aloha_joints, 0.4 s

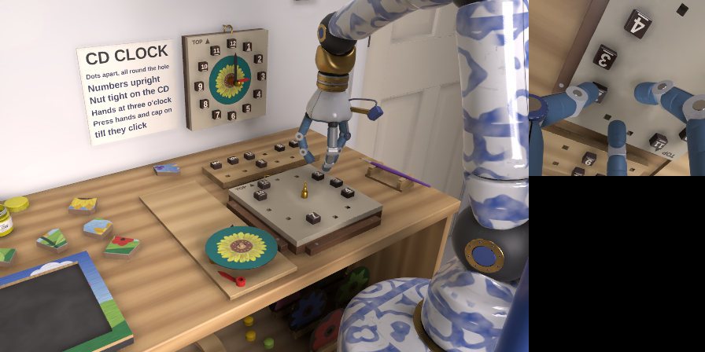R joints -13 11 -24 109 7 62 -104, 449 -45 89, -1 3 -100, -1 100 3, 37, tips 0 -27 147, 23 13 146, -23 13 147. Torso joints 378. Base. Camera -166 559 489, 71 -53 -46, -58 -81 3
[-0.232, 0.185, -0.412, 1.901, 0.120, 1.085, -1.812, 0.26, 0.000, -0.027, 0.147, 0.023, 0.013, 0.146, -0.023, 0.013, 0.147, 0.378, 0.000, 0.000, 0.000]

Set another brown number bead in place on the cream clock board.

[-0.196, 0.491, -0.356, 1.473, 0.201, 1.207, -1.774, 0.26, 0.000, -0.027, 0.147, 0.023, 0.013, 0.147, -0.023, 0.013, 0.147, 0.378, 0.000, 0.000, 0.000]
